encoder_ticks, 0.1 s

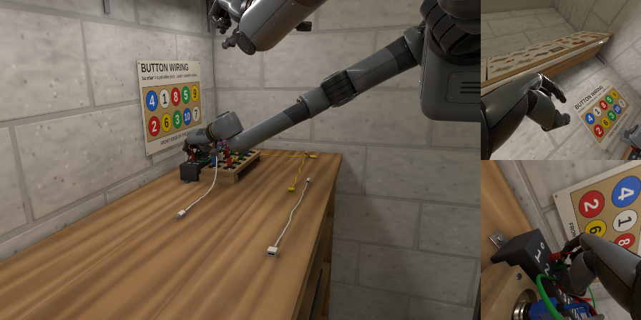R joints 60 15 -75 37 -2 -50 66, 798 -137 926, 34 -51 -79, 94 14 32, 0, tips 10 37 107, 25 56 111, 6 45 63, -14 43 56. L joints 58 105 -65 134 -45 -23 143, 536 125 1294, 71 -41 -57, -49 29 -82, 12, tips 17 -27 123, 25 -66 125, 6 -43 74, -13 -40 66. Torso joints 744. Base. Camera 152 840 1226, 42 -87 -27, -90 -43 -2
2728,2214,1193,2474,2020,1475,2798,0,10,37,107,25,56,111,6,45,63,-14,43,56,2708,3240,1313,3572,1536,1786,3677,12,17,-27,123,25,-66,125,6,-43,74,-13,-40,66,744,0,0,2048

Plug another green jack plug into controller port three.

2724,2220,1197,2489,2025,1469,2791,0,19,50,101,24,40,100,6,45,64,-13,43,57,2709,3240,1313,3570,1536,1788,3678,12,16,-27,123,25,-66,125,6,-43,75,-13,-40,66,744,0,0,2048
